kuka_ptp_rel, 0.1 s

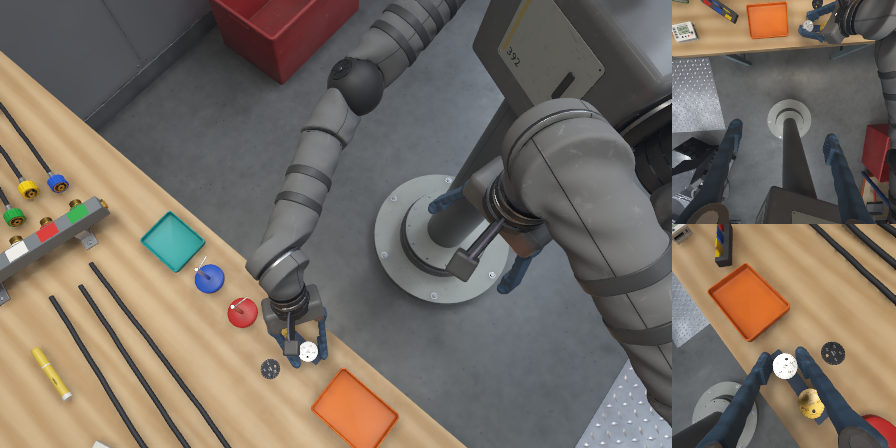R joints 69 -14 -67 38 -127 76 -60, 630 237 25, 8 52 -85, 99 -13 1, 37. L joints 110 52 -72 124 -115 141 -143, 356 215 335, 0 0 -100, 21 -98 0, 124. Camera 591 285 915, -13 -28 -95, -91 42 0

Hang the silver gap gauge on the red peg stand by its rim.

R: PTP_REL {A1 -3.28, A2 3.12, A3 2.35, A4 6.88, A5 -2.42, A6 -3.10, A7 3.23}
R: GRIP(33.5)
L: PTP_REL {A1 0.00, A2 0.06, A3 0.01, A4 0.03, A5 0.01, A6 0.00, A7 -0.02}
